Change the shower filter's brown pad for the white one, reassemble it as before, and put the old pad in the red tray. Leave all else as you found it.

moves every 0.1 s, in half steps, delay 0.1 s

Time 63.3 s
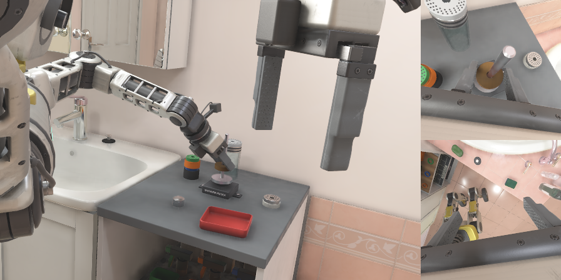C515 R522524345500600500536500407110e469493302 L521590527559571538555499416046e422538527

L499392499
L499396499
L497404497
L498426487501494501500e508468491
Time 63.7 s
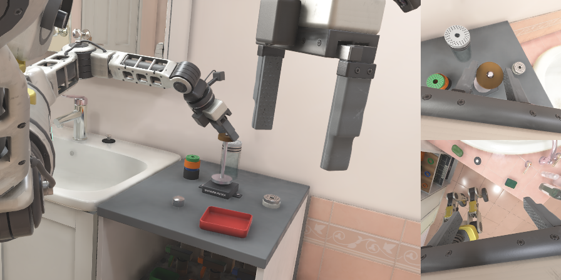C515 R522524345500600500536500407110e469493302 L521569527559571539555499417046e420532526

L499458475501490501500e517472491
L502510453501488501500e531484490
L502542435500486500500e542492489
L502558418499484501500e556496486
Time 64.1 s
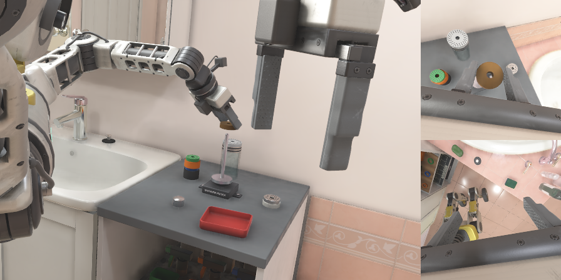C515 R522524345500600500536500407110e469493302 L521564520556570543561500421046e423527525

L501560412499484501500e568496478
L501564409500484500500e577498472
L501564409500484500500
L501564409500484500500
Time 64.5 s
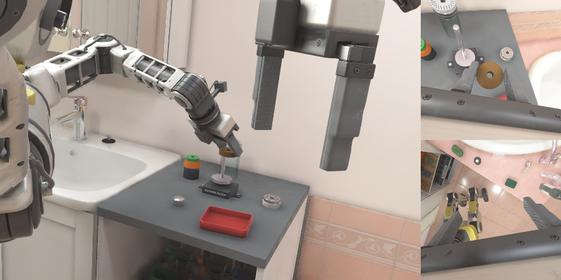C515 R522524345500600500536500407110e469493302 L522576501551570550570500428046e437526520

L503568413500482500500
L502572421497482500500
L501572431497484500500
L499562453500488500500
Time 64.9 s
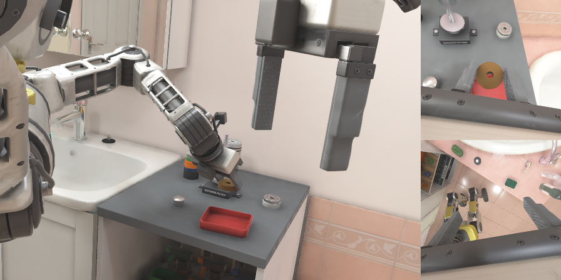C515 R522524345500600500536500407110e469493302 L522591483544571555578500438046e455530510

L500546476500492500500
L500526492500496500500
hold
hold
